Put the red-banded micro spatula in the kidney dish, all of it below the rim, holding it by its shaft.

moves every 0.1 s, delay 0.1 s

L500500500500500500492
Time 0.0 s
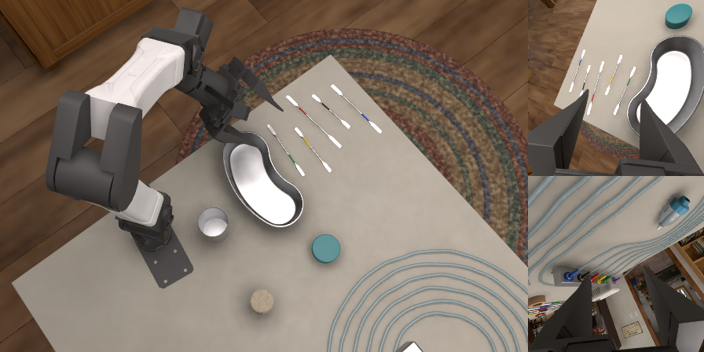C572 R582720202558570542468473591075 L503720346574567490444552435075

L502500502503504500500
L504499504509510499485
L508499508516520498500
L513499511523530497491
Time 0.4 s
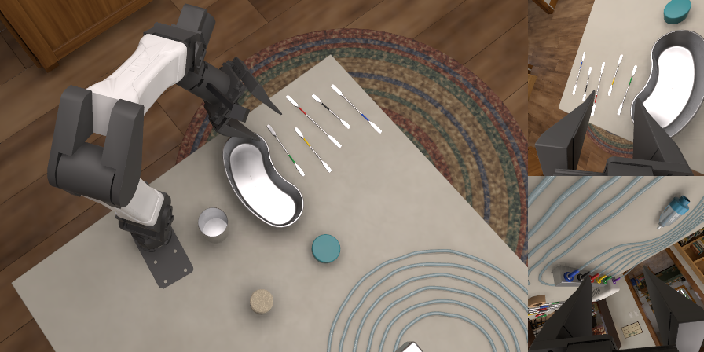C572 R582720202558570542468473591075 L504720347574567489440557445058

L515500513529537495500
L515501513531539494492
L515503512530540493500
L516504511529541493491
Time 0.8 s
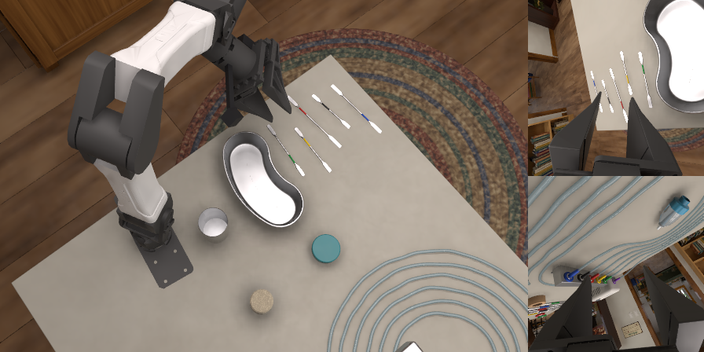C572 R582720202558570542468473591075 L510720352571567480432573504041

L516505510529541491500
L515506510529541490492
L514508509528542488500
L513510508527542487500
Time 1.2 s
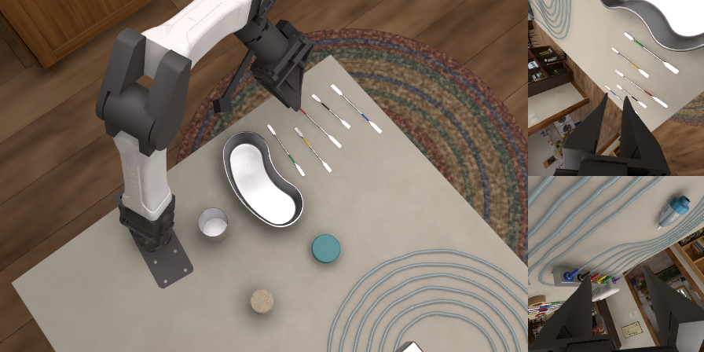C572 R582720202558570542468473591075 L517721356566568469462566565024

L512511507527541486500
L511513505526541485500
L509514504525541484500
L508516504524540483500
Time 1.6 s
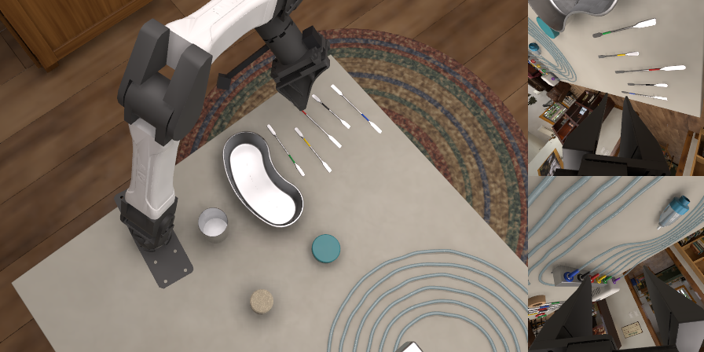C572 R582720202558570542468473591075 L521725358560568459520538591024

L506515503521537484500
L504514502518531486500
L502511501513524489500
L501510499508517493500
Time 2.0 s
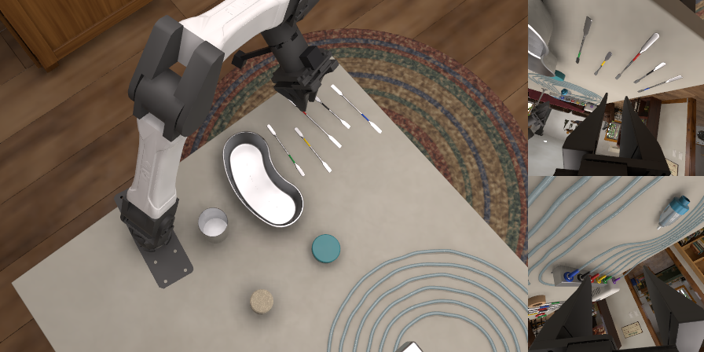C572 R582720202558570542468473591075 L523730360555568452564502577024

L499509497503510498500
L498507497
hold
hold
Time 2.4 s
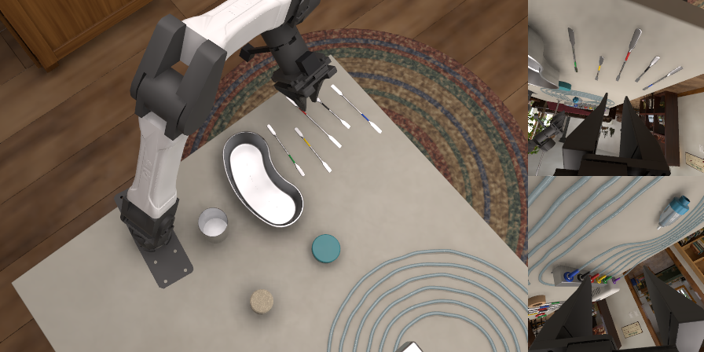C572 R582720202558570542468473591075 L524731360553569450572494569024

L504512495499501501500
L509520494
L510528493499500500500
L508532495499499499500
L505532496499498499500
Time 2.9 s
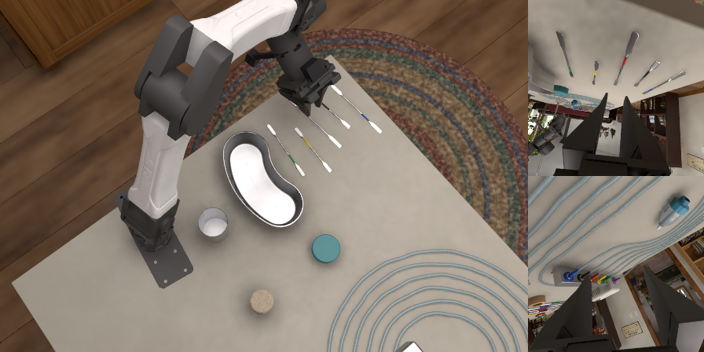C572 R582720202558570542468473591075 L527736359553569450573493568024

L503529496
L502522496
L501516496498500500500
L501514496
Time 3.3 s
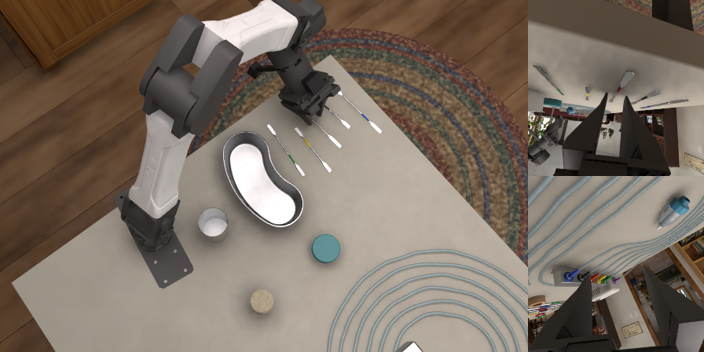C572 R582720202558570542468473591075 L528745359555568452571491570024

hold
hold
L501513496499500500476
hold
hold
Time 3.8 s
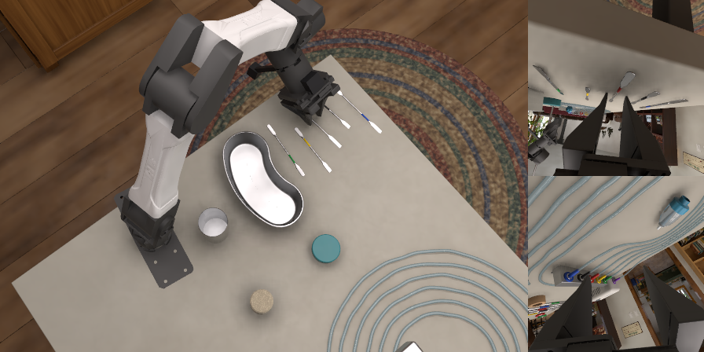C572 R582720202558570542468473591075 L528745359556568452570492571020

hold
hold
L504513500501502500500
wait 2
L503503500
L502491499
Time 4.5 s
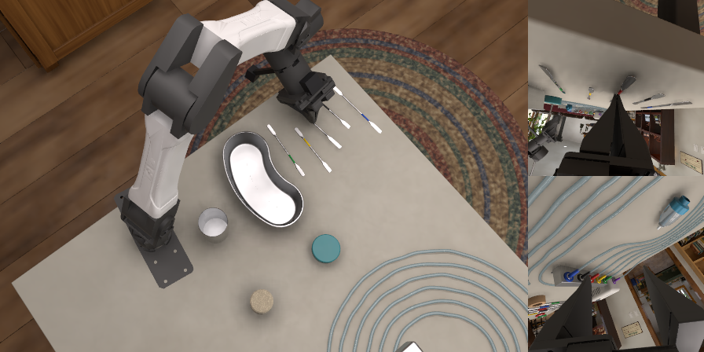C572 R582720202558570542468473591075 L527745358556567451570493571001

L498473496502503500500
L495457492503504500500
L488450483504505499500
L480454474504505498500
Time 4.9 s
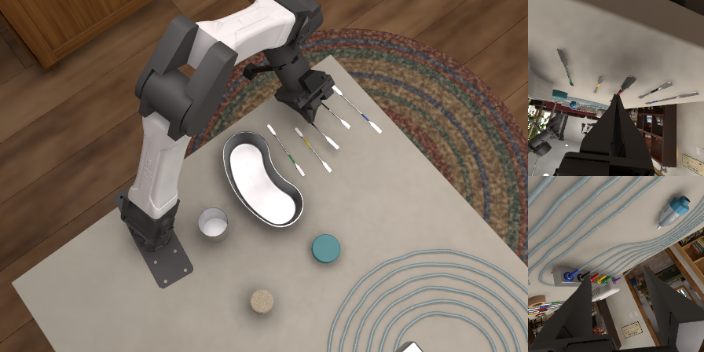C572 R582720202558570542468473591075 L525738356553567449572496570001

L472469464503504499500
L467487456501504500500
L465501454500504501500
L467508457501504501500
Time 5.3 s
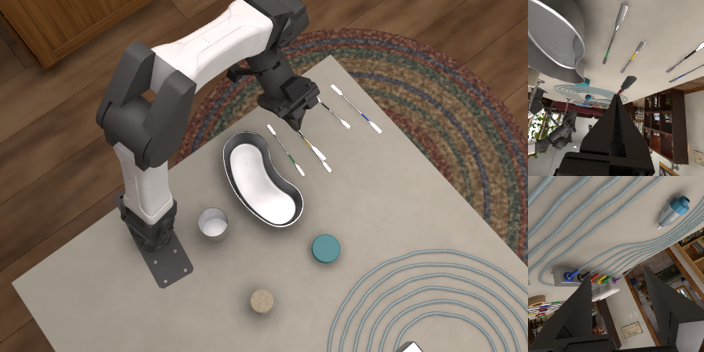C572 R582720202558570542468473591075 L516726344553568448575492566001

L471510464501504501500
L477510471502504500500
L484508480
L489507487
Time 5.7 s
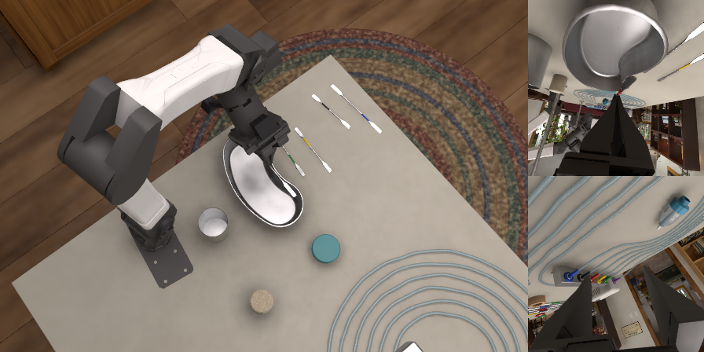C572 R582720202558570542468473591075 L505729329549568445578494563001

L495504494
hold
hold
L500510498
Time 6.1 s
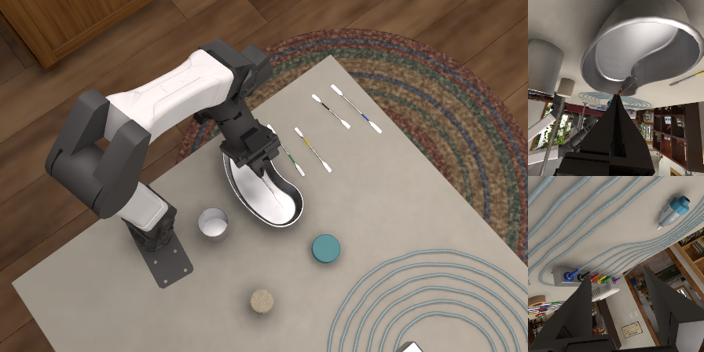C572 R582720202558570542468473591075 L502730326549568445578494562001

L501519497
L500525497501501499500
L500527499
L500527498
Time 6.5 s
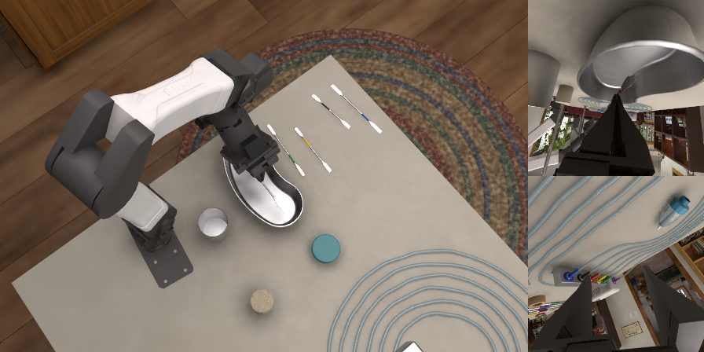C572 R582720202558570542468473591075 L502736325549568446578492562001

L500523498499501499500
L500517498
L500512498
L500507499500500500500
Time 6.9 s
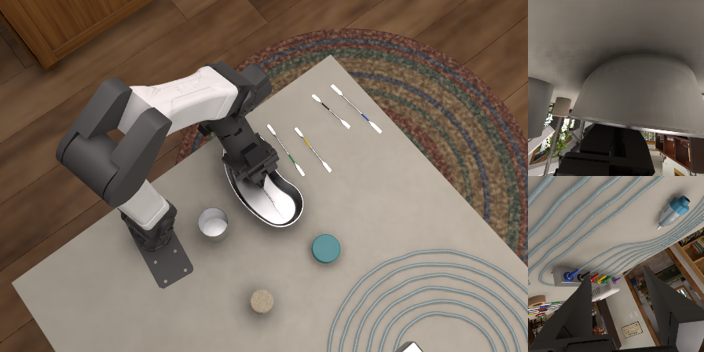C572 R582720202558570542468473591075 L502744325549568445579492561001

L499507498
hold
hold
L499507498500500500514
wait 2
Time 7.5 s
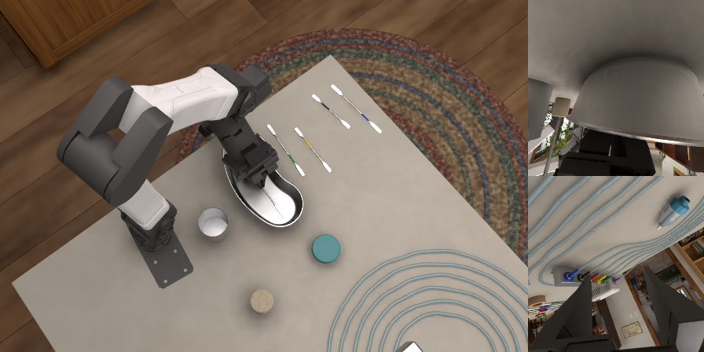C572 R582720202558570542468473591075 L503744325550567446578491561012

hold
L496502501502500502500
L496492501504499502500
L495476503507497502500
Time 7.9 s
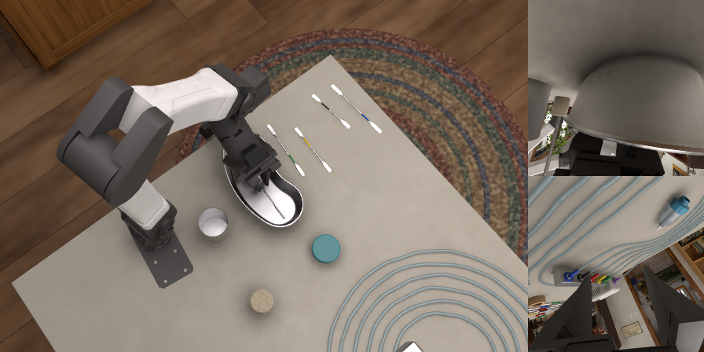C572 R582720202558570542468473591075 L503744324551566445578491562015

L494460505509494500500
L492451509511493499500
L487448512511493499500
L482454514510492500500
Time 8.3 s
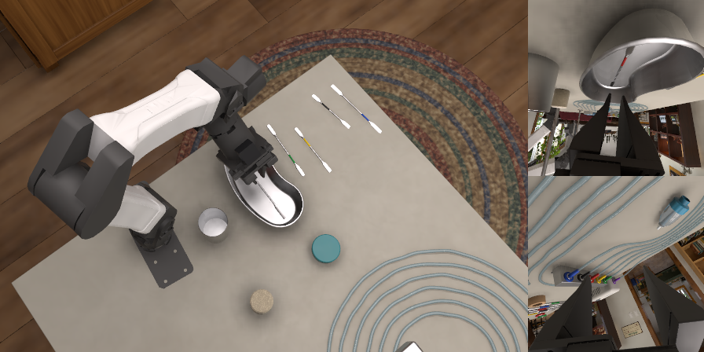C572 R582720202558570542468473591075 L501731326554571455574485565015

L479462513508493500500
L482472509507495499500
L487480507505497499500
L492486504504498500500
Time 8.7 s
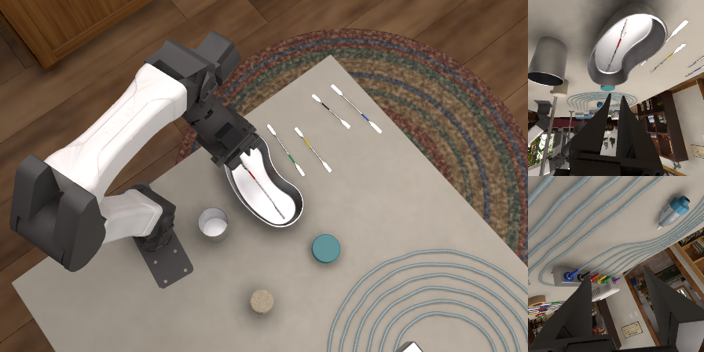C572 R582720202558570542468473591075 L494717331558575468568477570015

hold
hold
L498497502
hold
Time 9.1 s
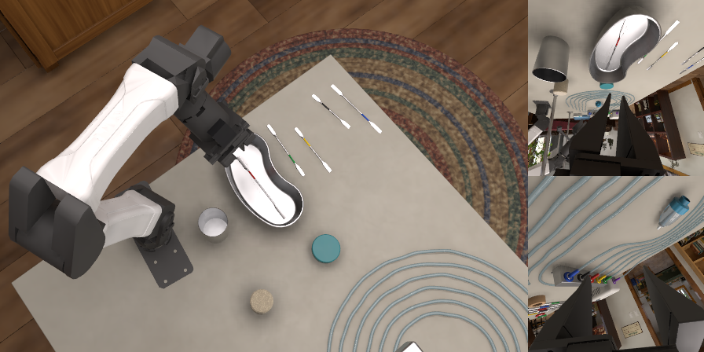C572 R582720202558570542468473591075 L492714331559575470567475570015

hold
hold
hold
hold
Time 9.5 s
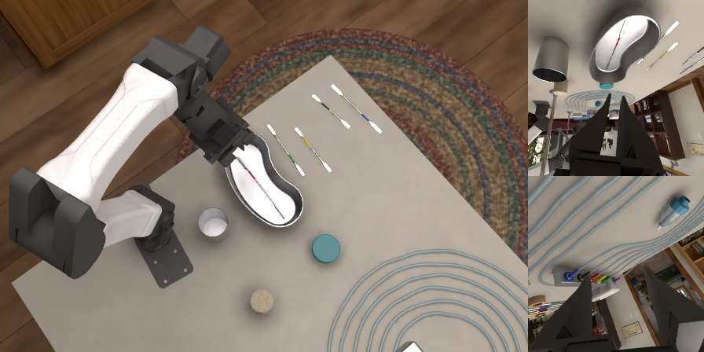C572 R582720202558570542468473591075 L492714331559575470567475570015

hold
hold
hold
hold
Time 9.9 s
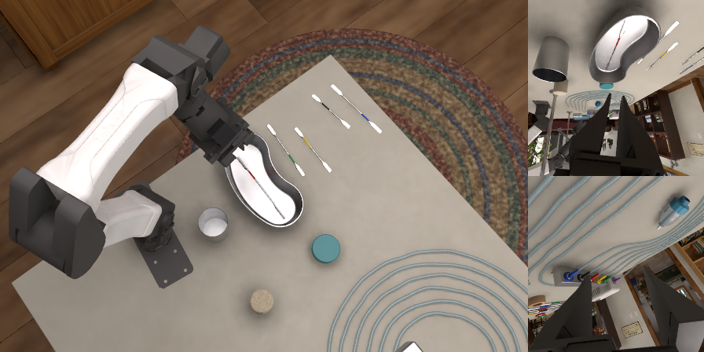C572 R582720202558570542468473591075 L492714331559575470567475570015

done
